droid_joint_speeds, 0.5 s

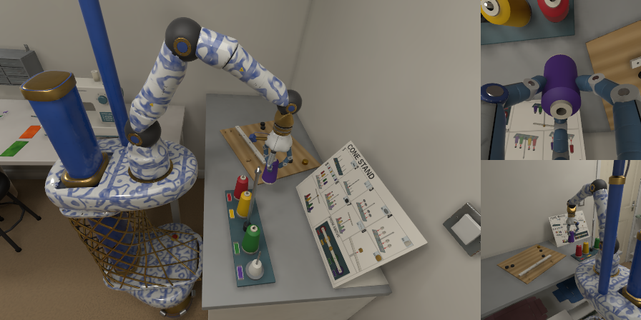R joints 17 23 12 101 -4 57 -61, 507 -54 1039, 0 2 -100, 54 84 1, 38, tips 0 -27 146, 24 14 146, -23 13 146. Torso joints 577. Base. Camera 274 -671 1603, 13 74 -66, 99 -10 9

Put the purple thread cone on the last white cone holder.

[0.37, 0.03, -0.11, -0.35, 0.05, 0.33, -0.48, 0.84, 0.000, 0.000, 0.000, 0.000, 0.000, 0.000, 0.000, 0.000, 0.000, 0.000, 0.000, 0.000, 0.000]
